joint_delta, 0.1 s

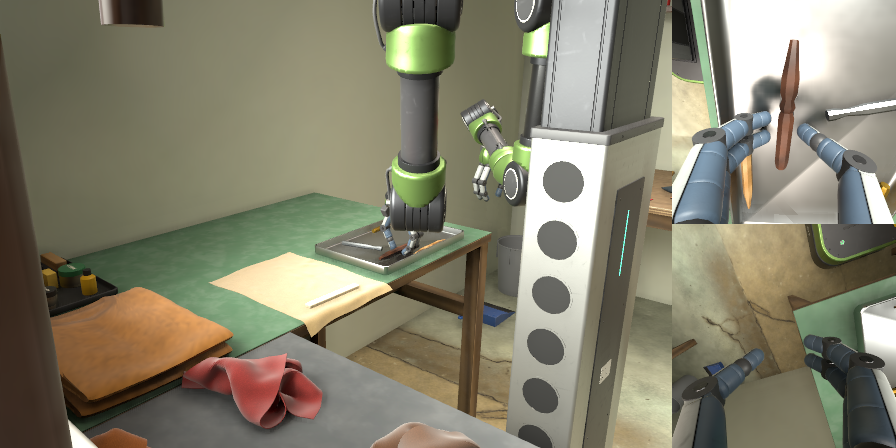R joints 38 -2 116 -36 -93 -124, 343 -506 106, 0 -1 -100, 22 98 -1, 44, tips 0 -31 145, 12 30 147, -12 30 147. L joints -57 12 85 -34 -76 -119, 403 -164 21, 0 0 -100, 100 3 0, 28, tips 0 23 145, 12 -22 146, -12 -22 146. Torso joints 619. Base. Camera -468 974 534, 66 -69 -30, -72 -69 -1

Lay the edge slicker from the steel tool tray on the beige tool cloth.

R500500500500500500499t500500500i500500499m500500499 L500500500500500500492t500496500i500504500m500503500 B500500500
